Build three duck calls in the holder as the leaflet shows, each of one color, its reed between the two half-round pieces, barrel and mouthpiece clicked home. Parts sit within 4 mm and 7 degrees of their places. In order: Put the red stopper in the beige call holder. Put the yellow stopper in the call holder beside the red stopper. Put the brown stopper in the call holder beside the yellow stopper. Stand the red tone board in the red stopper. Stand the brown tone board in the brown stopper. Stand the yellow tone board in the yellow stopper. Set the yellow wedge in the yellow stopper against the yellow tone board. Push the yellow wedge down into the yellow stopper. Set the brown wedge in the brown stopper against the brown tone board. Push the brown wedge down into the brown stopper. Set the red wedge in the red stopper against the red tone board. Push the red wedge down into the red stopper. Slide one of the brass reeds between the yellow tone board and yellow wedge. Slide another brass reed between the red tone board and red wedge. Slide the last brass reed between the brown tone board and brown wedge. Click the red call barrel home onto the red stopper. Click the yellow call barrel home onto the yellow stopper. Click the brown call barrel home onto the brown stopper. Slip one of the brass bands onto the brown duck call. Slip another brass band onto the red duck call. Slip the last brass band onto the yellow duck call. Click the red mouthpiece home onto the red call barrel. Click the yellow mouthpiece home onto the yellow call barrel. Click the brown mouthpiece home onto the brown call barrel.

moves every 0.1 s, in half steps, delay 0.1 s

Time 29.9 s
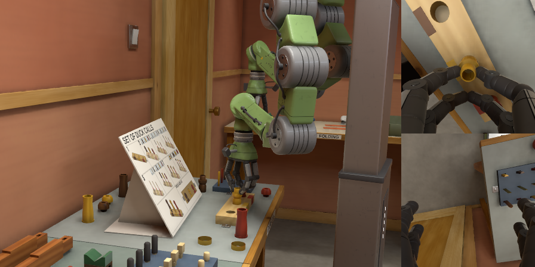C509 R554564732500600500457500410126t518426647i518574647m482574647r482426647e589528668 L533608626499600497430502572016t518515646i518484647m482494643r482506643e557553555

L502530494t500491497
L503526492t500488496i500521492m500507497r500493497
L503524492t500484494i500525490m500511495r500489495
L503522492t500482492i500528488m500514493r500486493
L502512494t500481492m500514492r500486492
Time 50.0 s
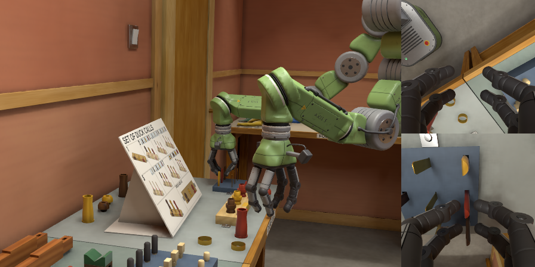C509 R522611700504599514404500527018t519482646i518516647m482517646r482483646e592540663 L539585507500600500423500436036t518526646i518474647m482474647r482526647e603546543

Ri500501500
Rt500502500i500497500m500497500r500503500
Rt500504500i500494500m500495500r500505500
Rt500504500m500495500r500505500
Rt500504500i500494500m500495500r500505500
Rt500504500m500496500r500504500
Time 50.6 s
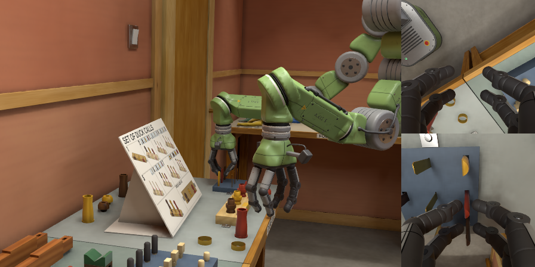C509 R522611699503599514404500527011t519486646i518512647m482513647r482487647e592540663 L539585507500600500423500436036t518526646i518474647m482474647r482526647e603546543

Rt500502501i500499500m500499500r500501500
Rt500503499i500494498m500494498r500506498
Rt500507497i500489495m500489495r500511495
R503496500t500509496i500485493m500486494r500514494
R502484501i500487494
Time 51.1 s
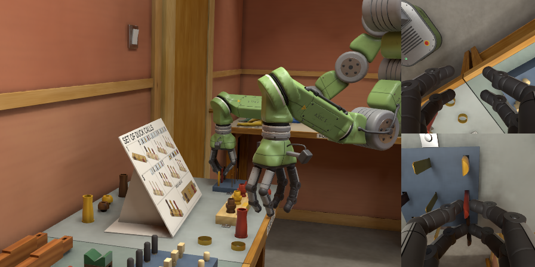C509 R522611699503599514404500527003t519489646i518508646m482506645r482494645e592540663 L539585507500600500423500436036t518526646i518474647m482474647r482526647e603546543

R501472498
R502460497i500488495
R507452490
R514448468
R521450444
